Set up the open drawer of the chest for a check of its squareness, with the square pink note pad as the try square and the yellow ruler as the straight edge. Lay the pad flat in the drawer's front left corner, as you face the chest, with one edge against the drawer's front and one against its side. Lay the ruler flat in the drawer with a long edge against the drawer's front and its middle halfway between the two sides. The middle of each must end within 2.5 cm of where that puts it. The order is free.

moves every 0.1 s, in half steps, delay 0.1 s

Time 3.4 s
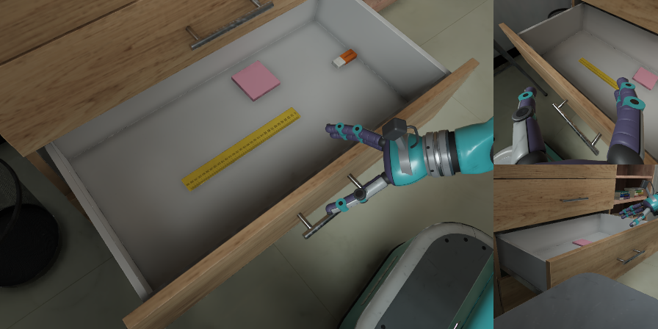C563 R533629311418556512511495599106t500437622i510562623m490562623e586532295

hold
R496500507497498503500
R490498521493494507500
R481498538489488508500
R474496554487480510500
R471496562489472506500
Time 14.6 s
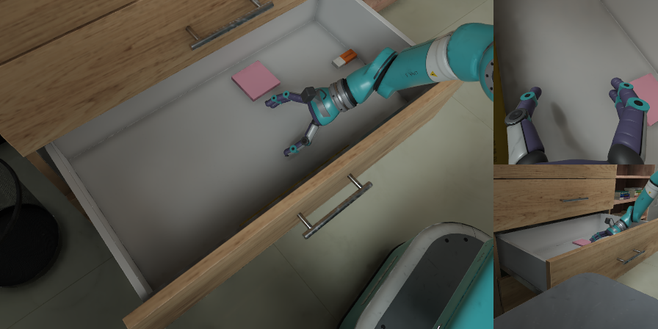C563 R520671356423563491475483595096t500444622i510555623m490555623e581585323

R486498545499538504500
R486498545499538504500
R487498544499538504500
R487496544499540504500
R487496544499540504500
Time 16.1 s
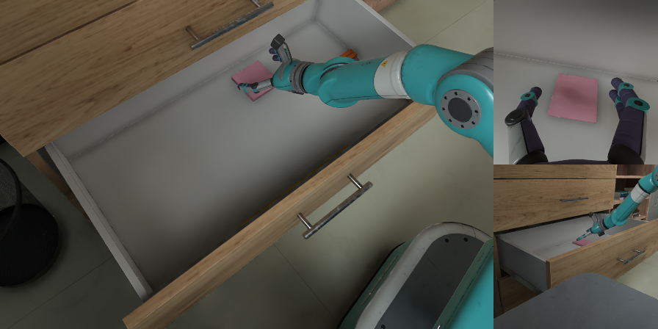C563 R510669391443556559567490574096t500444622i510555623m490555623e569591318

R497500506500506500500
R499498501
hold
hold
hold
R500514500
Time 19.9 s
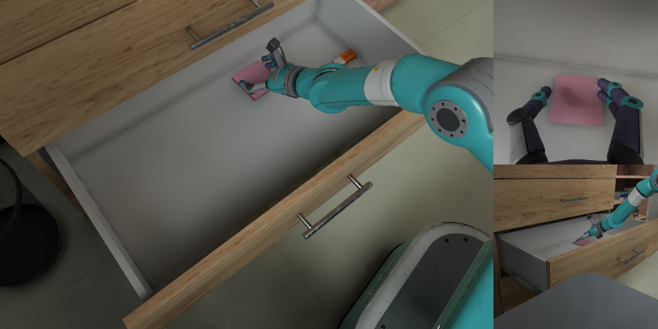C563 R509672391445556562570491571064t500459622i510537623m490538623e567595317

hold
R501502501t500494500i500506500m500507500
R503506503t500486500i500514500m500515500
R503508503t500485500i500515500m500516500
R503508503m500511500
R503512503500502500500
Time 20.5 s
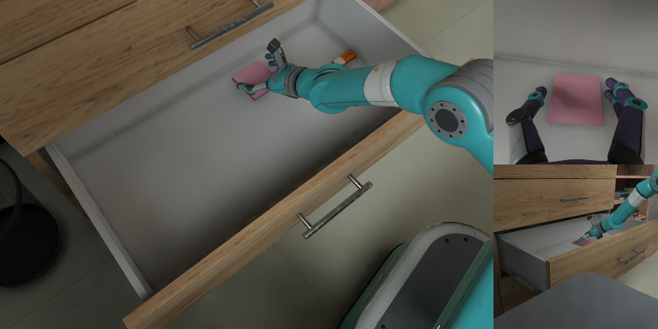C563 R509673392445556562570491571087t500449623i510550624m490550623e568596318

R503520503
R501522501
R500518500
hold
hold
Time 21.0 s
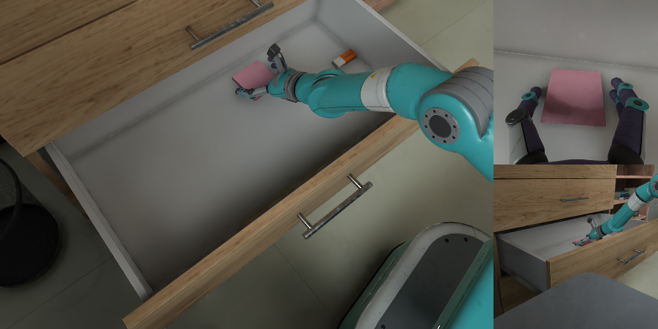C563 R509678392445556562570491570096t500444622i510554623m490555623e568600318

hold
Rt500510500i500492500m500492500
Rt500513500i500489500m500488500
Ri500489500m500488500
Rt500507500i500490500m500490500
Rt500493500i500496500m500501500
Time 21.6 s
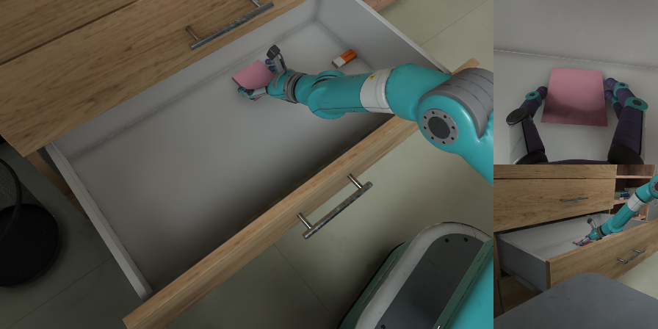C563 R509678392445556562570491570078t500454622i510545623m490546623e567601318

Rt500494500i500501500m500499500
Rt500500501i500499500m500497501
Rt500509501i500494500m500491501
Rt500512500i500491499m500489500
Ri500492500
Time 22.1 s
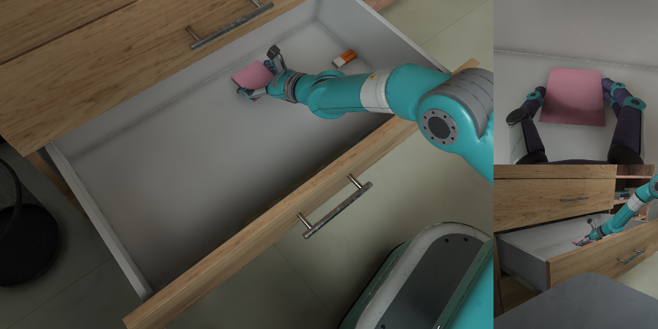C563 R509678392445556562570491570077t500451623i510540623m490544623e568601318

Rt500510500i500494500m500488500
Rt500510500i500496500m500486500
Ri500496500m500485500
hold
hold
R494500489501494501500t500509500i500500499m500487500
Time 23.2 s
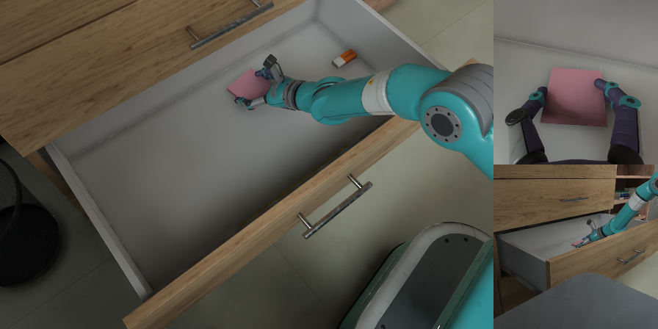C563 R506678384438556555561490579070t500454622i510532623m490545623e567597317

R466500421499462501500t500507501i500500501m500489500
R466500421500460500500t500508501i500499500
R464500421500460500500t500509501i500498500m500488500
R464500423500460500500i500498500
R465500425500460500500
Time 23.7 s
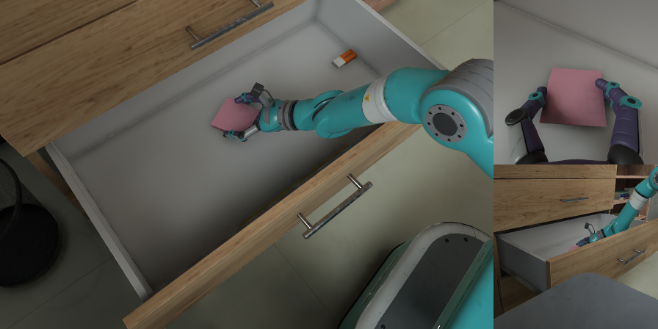C563 R497678364423556532532490594071t500453622i510533623m490544623e564593315

R466500423499458499500m500489500
R466500423499460499500
R465500425500460500500t500507500
R464500426499460501500i500501500m500490500
R465500425499460501500t500506500
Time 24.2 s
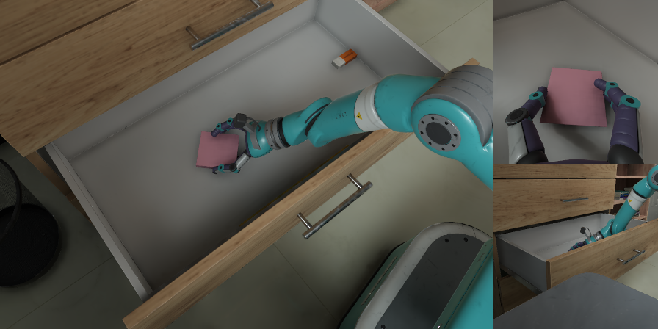C563 R488678344418557504497490599070t500454622i510531623m490545623e561593312

R464498423500460500500
R464498423500460500500t500505501i500501500
R464500423500460500500
R464500421500460500500i500501500
R462500419500460500500
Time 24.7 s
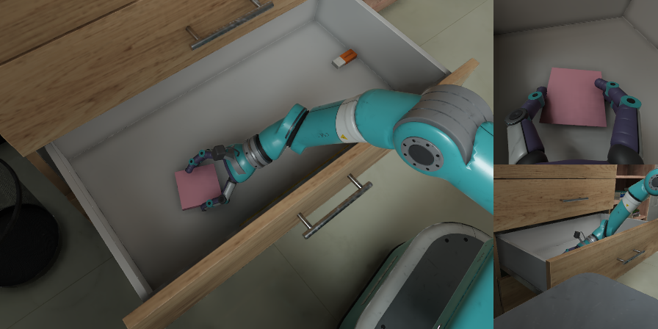C563 R478678323421556475463490592071t500453622i510532623m490544623e556597307

R461500421499462501500t500507500m500490500
R461500418499466501500t500508500m500489500
R459500416500472500500i500499500
R464498423500482500500m500490501
R471498436500490500500
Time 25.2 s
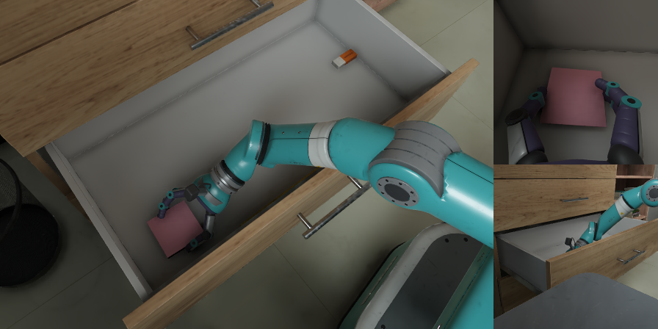C563 R469678302433557452436490577071t500453622i510533623m490544623e549605299

R480500455
R487500470
R494500486m500488500
hold
R500500500
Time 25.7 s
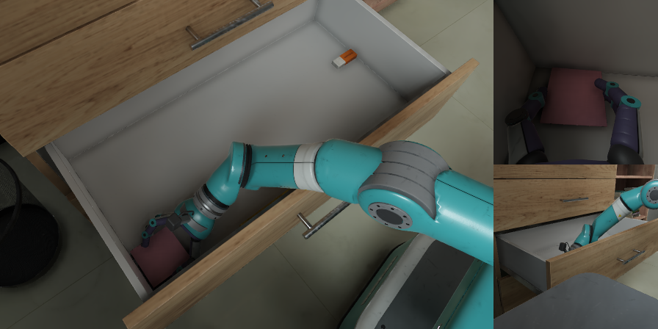C563 R464678291435557449433490574070t500454622i510532623m490545623e545605294

Rm500489500
hold
R496500496
R493500493
hold
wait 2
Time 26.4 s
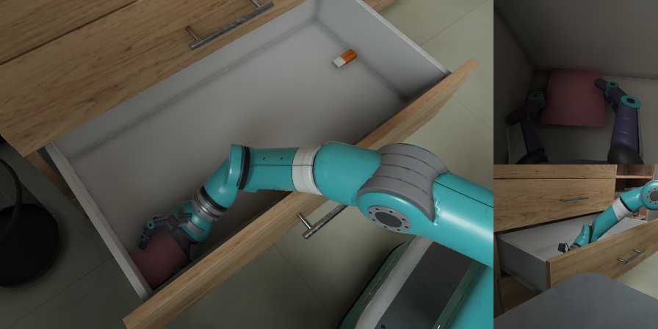C563 R463678290435557449433490574070t500454622i510532623m490544623e545606293

R497496500t500503500m500495500
R497490500t500501500m500500501
R497480503500504500500t500499500i500502500m500502500
R496472510501506499500t500498500i500503500m500503500
R489476525504514499500t500496500i500505500m500504500
R481486541507522496500t500493500i500513500m500507500
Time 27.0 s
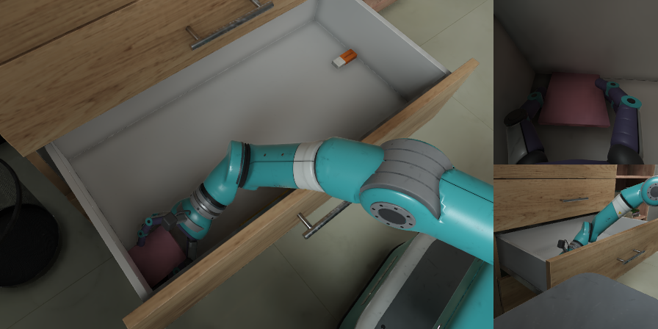C563 R462674291435557450435490575074t500452622i510533623m490546623e545602293

R474494556509532494500t500491500i500520500m500511500
R470494566511536494500t500495500m500507500
R469494568511538494500m500502500
R469496565511536494500
R474500554509532494500
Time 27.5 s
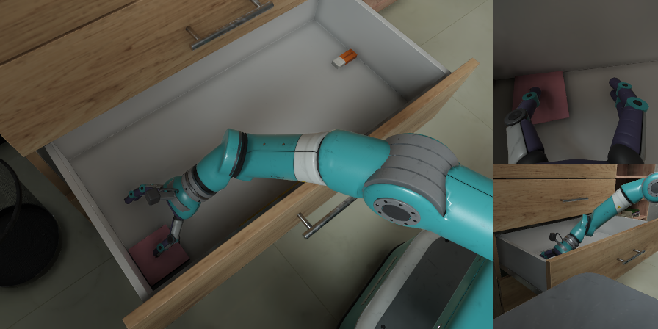C563 R456672305427563473456486589097t500444622i510553623m490556623e545600293

R483506540507524496500
R494516517504514499500i500501500
R504524499
R514520480
R521510470
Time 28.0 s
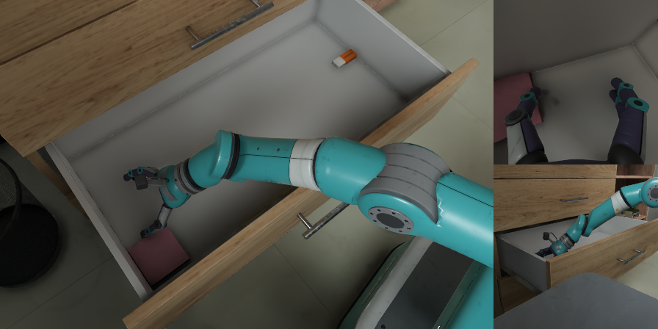C563 R453675313425566489472483594096t500444622i510555623m490555623e545604292

R526508466501500499500
R524508470t500493499
R516508479t500492499
Rt500490498
Rt500491498
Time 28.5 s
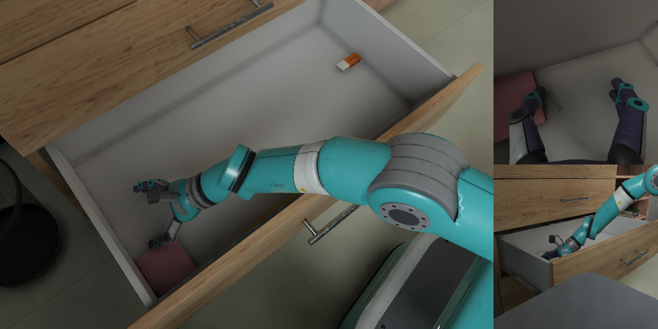C563 R457675307425566490473484595092t500449623i510555623m490555623e544595290

Rt500492498
Rt500497499
hold
Rt500503501
R500500500t500501501i500502500m500502500
R501500499t500495501i500508500m500508500
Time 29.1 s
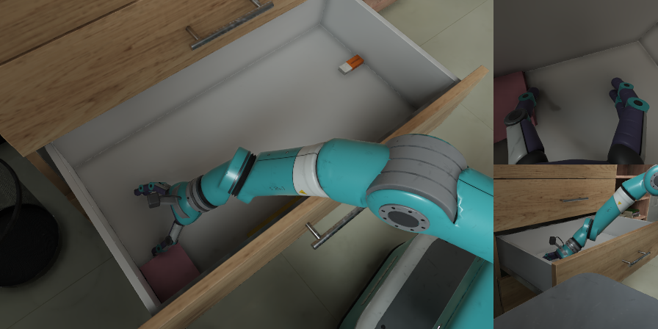C563 R458676307426566490472483594100t500441621i510555623m490555623e544595290

R501502496496498499500
R504502493494496497500
R506502492492496497500
R506502492493498499500
R504502493493498499500
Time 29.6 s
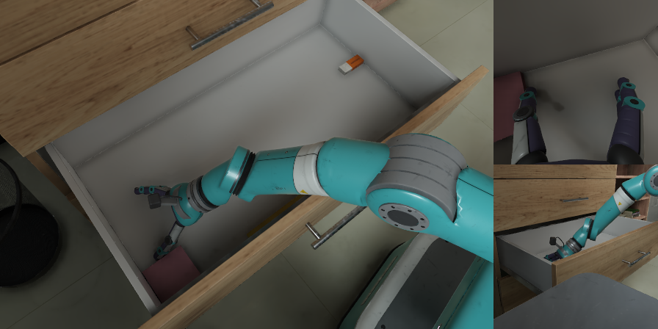C563 R458676305427567486470487594106t500436623i510563623m490563623e544595291

R504502493493498499500
R503502494496498499500
hold
hold
R499500501496498499500t500499499
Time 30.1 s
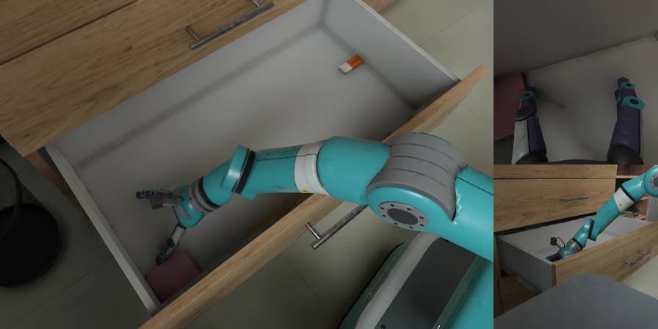C563 R459677304428567482469491595106t500437623i510563623m490563623e544596291

R499502504493498499500
R497502506492500497500
R497502506492500497500
R499502504492500497500
R501504504493500499500
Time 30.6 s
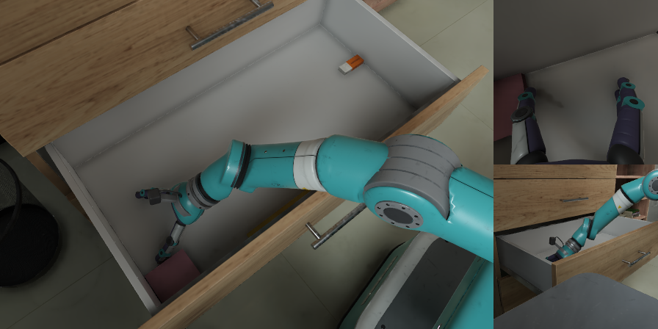C563 R459677305429567478468497595106t500436622i510563623m490563623e545599292

R500502503
hold
hold
hold
R499502501
R497504503
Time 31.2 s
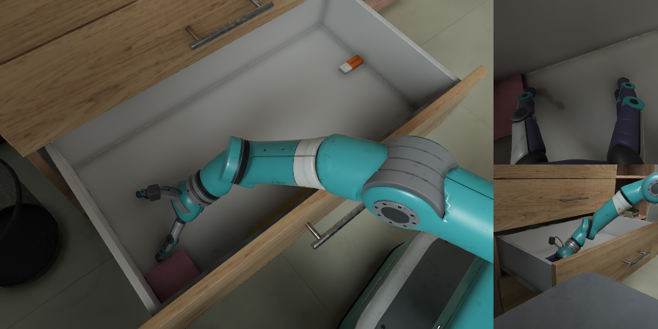C563 R459678305429567476468500595106t500436622i510563623m490563623e545600293

R497504506
R494502508
R490502513
R489502514
R489502514
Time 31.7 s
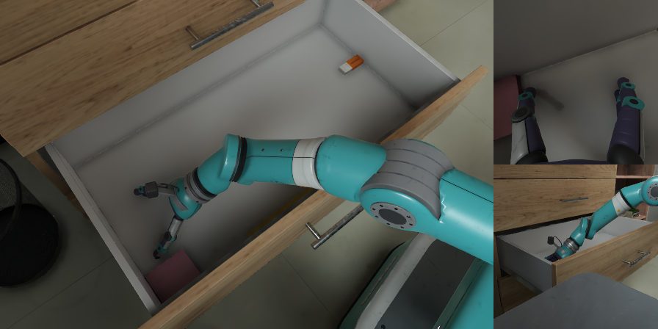C563 R457678307429567476468499595106t500436622i510563623m490563623e545603293

R490502513
R493502510
R496502507
Rm500500499
R500502500499500499500
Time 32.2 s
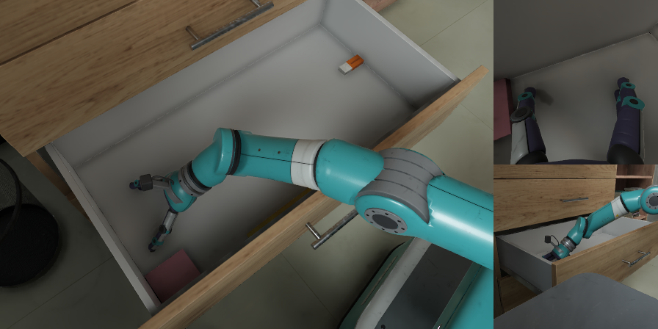C563 R455678310429567477468499595106t500436622i510563623m490563623e546610294

R500502500
hold
hold
R507484499
R516462501
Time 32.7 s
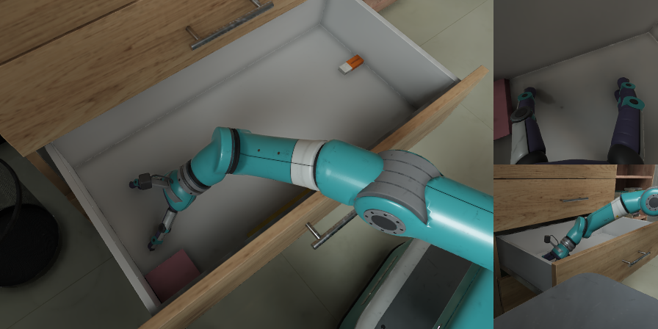C563 R455678310430567476468500595106t500436622i510563623m490562622e546611294

R531436503m500500501
R547424504501500501500
R559414506
R565410509
R568408509501500499500
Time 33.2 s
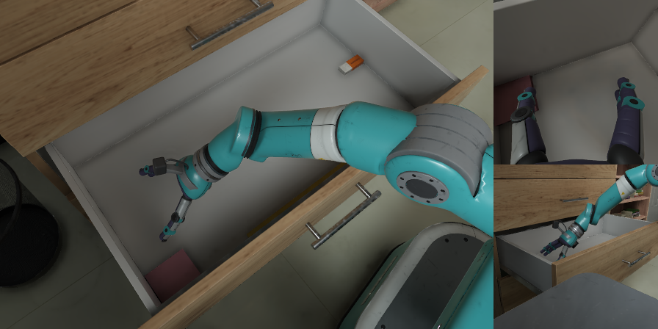C563 R464662311429566477468499595106t500436622i510563623m490563623e549586296

R571408506
R575414502503498500500
R578420496
R586434485
R595450471
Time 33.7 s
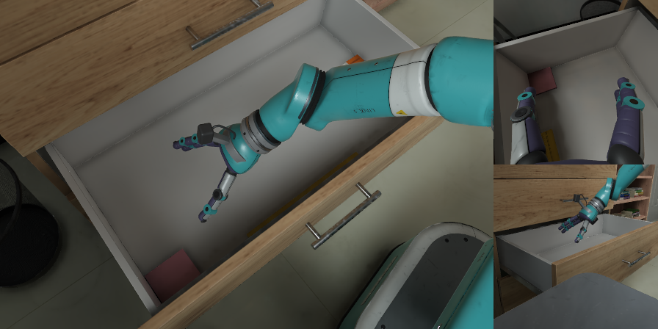C563 R482640312429567478468497595106t500436622i510563623m490563623e562560294

R598470457
R595488451
R581504454
R565518463
R545538478
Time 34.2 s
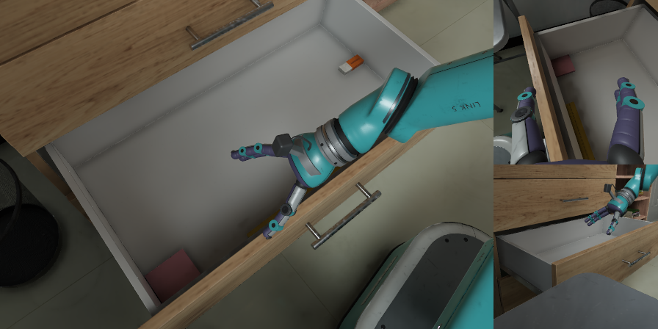C563 R506633302428567479468497595106t500436622i510563623m490563623e577544287

R525554492501500499500
R508554503
R500544508
R493526516
R487510518
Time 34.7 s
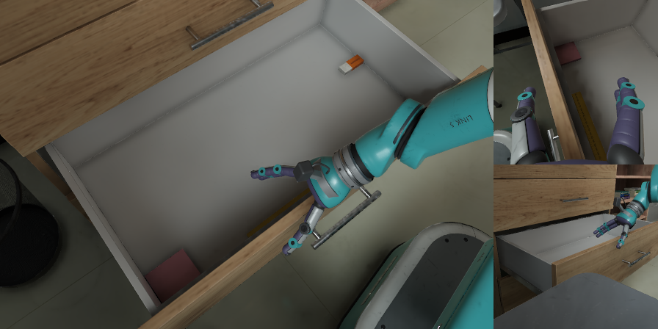C563 R512644300429567479468496595106t500436622i510563623m490563623e574548291

R486500520
R484500518
R486500517
R486498520t500503502
R487500518
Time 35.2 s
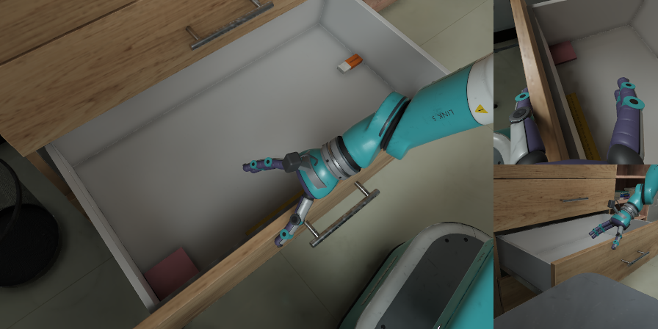C563 R509646305429567479468496595106t500434621i510563623m490563623e572551294

R489500514t500504502
R493500510
hold
hold
Rt500502501
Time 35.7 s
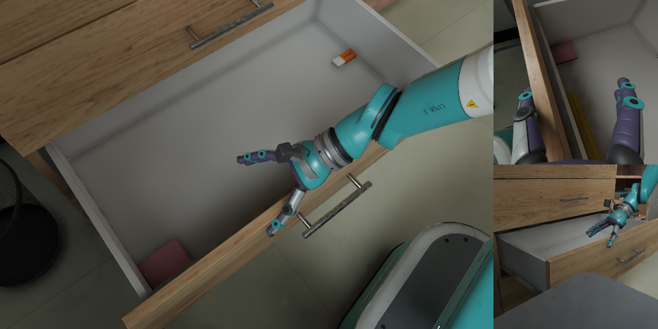C563 R507646308429567479468496595106t500437622i510563623m490563623e572552295

R500498500
R506482500
R513464501
R518446510t500501500
R520436523497500500500t500499499
R517436542496498499500t500498499
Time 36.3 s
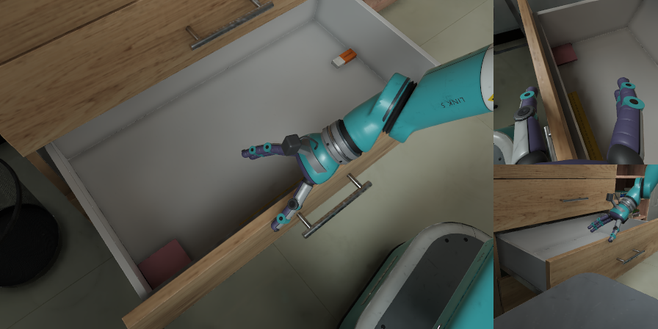C563 R509639309429567479468496595106t500438623i510563623m490563623e576548293

R514444557496498499500
R511458557496500499500
R508468542
R504484524
hold
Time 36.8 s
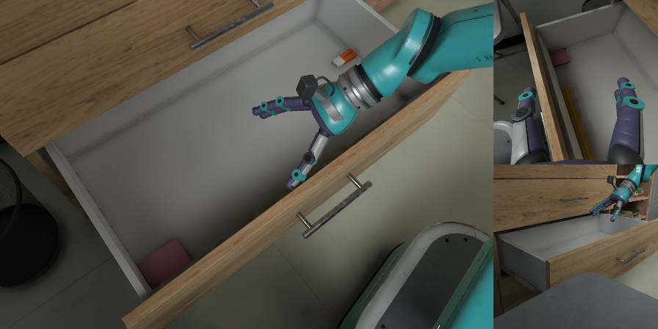C563 R512626320430567477468500595106t500436622i510563623m490563623e582545294

hold
hold
hold
hold
hold
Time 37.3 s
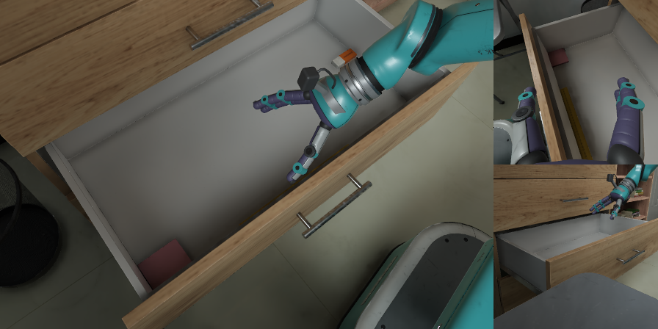C563 R512626322430567477468500595106t500436622i510563623m490563623e582545294

hold
hold
hold
hold
hold
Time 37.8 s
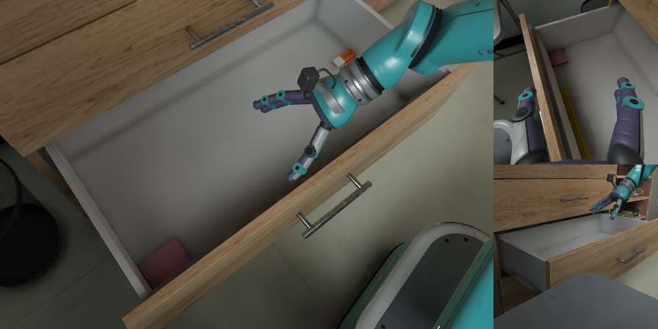C563 R512626321430567477468500595106t500436622i510563623m490563623e582545294

done
